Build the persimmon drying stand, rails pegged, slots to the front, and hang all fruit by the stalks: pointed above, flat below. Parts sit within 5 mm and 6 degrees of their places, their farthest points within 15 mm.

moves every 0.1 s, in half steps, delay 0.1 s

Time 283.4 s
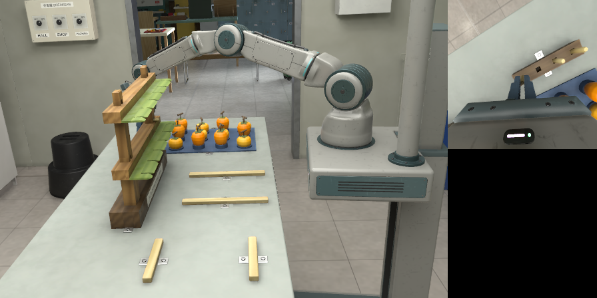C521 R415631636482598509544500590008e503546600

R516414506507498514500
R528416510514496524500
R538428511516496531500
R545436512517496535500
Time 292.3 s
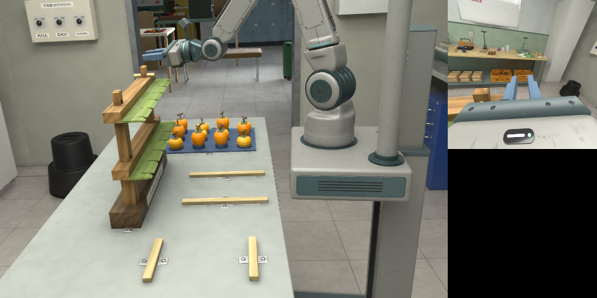C521 R432558608404511525523480595022e545486575

R471516572511520465500
R468530575505518463500
R468542575498516462500
R470556574490514463500
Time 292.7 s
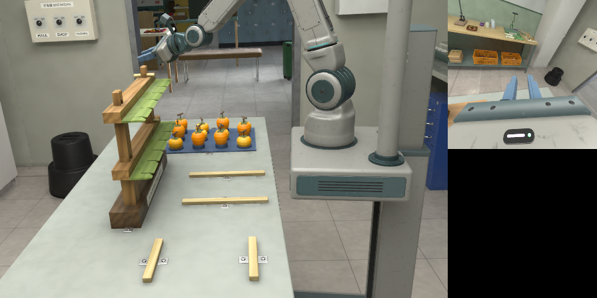C521 R425562624415534540528466590022e541488576

R472566568483510465500
R475576565477508468500
R477582562474506468500
R481588554474502468500
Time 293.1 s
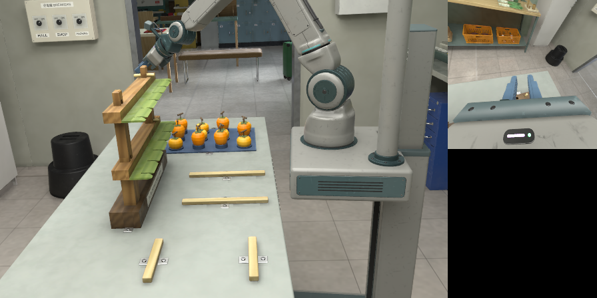C521 R420574636427555540527469591022e529494580

R482588550474498468504
R487590547476496467500
R490588544477492468500
R495588537480486468500
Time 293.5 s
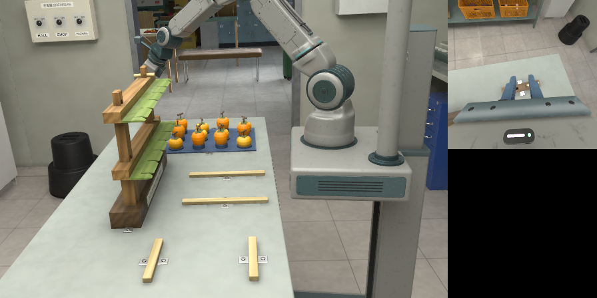C521 R415594648444579526519482597026e516505590

R497586534483482467500
R501584530484480469500
R501582524484480469500
R504580524487478468500
